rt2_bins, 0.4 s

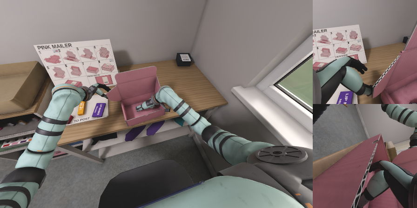R 500 -80 808, 36 3 -93, -2 100 2, 81, tips 9 -17 100, 16 96 101, 3 94 103. L 561 105 940, 7 -61 -79, -99 -11 0, 45, tips 12 -11 105, 18 -69 105, 4 -69 105. Base. Camera 124 -21 1369, 56 -19 -80, -28 -96 3

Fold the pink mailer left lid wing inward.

0 128 128 128 128 128 128 0 130 129 127 130 126 128 128 128 128 106 107 129 106 126 150 103 128 129 128 128 128 128 128 128 128 128 128 128
